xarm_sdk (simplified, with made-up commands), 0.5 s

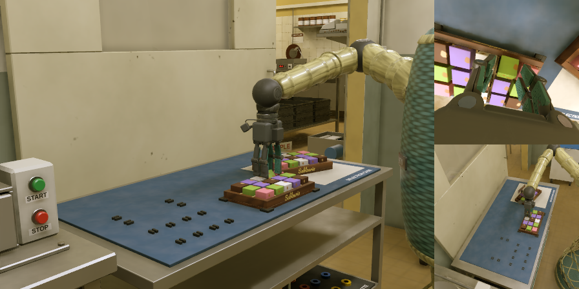R 500 -377 71, -1 0 -100, -57 -82 0, 52. Camera 444 1023 427, 14 -97 -19, -99 -14 -2
arm.set_servo_cartesian([500.0, -377.4, 71.2, 179.7, 0.2, -35.1])
arm.set_gripper_position(397)

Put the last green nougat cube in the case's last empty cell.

arm.set_servo_cartesian([503.9, -379.1, 73.1, 179.8, 0.2, -34.8])
